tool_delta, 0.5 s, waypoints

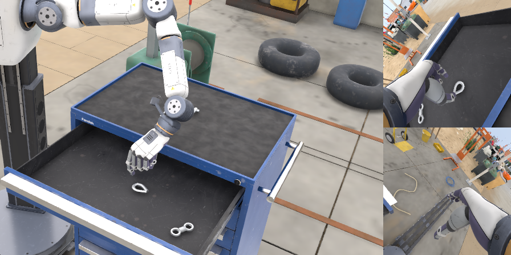R -599 637 1062, 0 100 0, -10 0 -99, 96, tips 15 -12 123, 21 106 124, 4 106 125, -13 107 122, -28 104 102. L -49 897 1110, -1 100 1, 81 0 59, 30, tips 15 -16 124, 15 -78 125, 6 -44 74, -10 -40 66, -22 -40 59. Base. Camera 1835, 6 55 83, 99 -12 0

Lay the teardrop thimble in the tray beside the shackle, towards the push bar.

R499499500 L498498559500499497500t500500500i500500500m500501500r500500499l500500500 B500500500
